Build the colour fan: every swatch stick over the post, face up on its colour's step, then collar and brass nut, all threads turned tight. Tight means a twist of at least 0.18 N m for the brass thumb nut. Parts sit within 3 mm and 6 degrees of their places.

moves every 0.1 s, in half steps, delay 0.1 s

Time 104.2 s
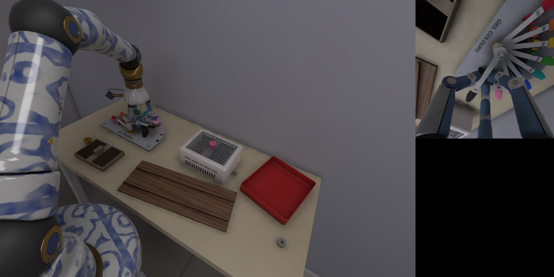C540 R444620419503600496535502594013t500483648i511508646m489508646e435523348

Rt500496499i506502500m494503500
Rm495502500
R500498500
R502486499
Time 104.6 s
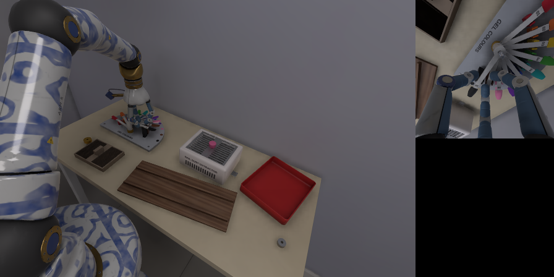C540 R444620419503600496535502594025t500479647i517510646m483511646e435523348

R505470494t500498500i503502500m497501500
R524454478500496500500t500497500i504502500m496502500
R546448460500492500500t500497500
R566464441500490500500m498501500
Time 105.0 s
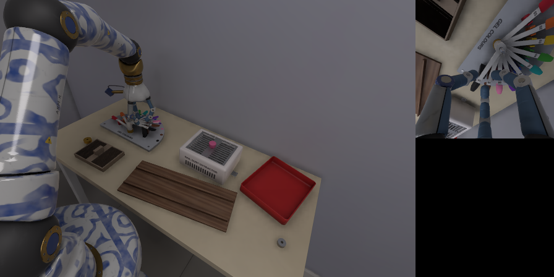C540 R446615418504600496534502594030t500477647i519512646m480512646e436520345

R578486430500488500500
R586498427498488501500e529462455
R587498426498488501500e529468458
R586500424500490500500
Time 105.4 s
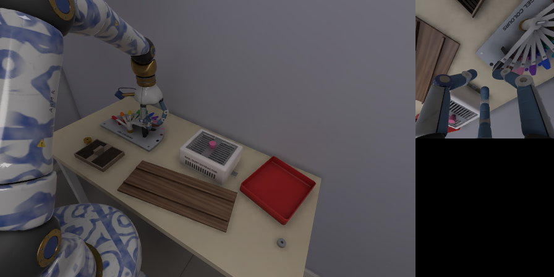C540 R461610405503600497526502596034t500475647i521512646m479513646e442511335

R585500423500490500500
R586500424498488501500
R586500424498488501500
R586500424500488500500
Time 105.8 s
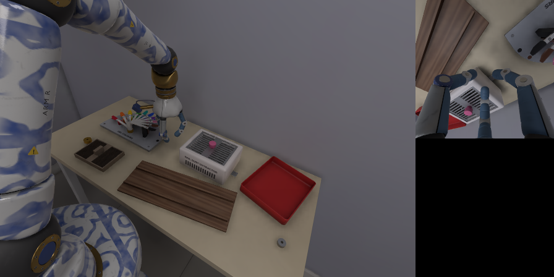C540 R479610389503600498518501598034t500475647i521512646m479513646e449505327

R586498424500490500500
R587498426500490500500
R586500427498488501500
R586500424498488501500
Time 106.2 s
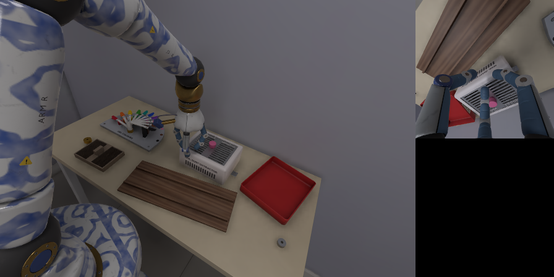C540 R497610374502600499510501599034t500475647i521512646m478513646e456502319

R585500426500488500500
R585498426500490500500
R585498426500490500500
R586500424499488498500
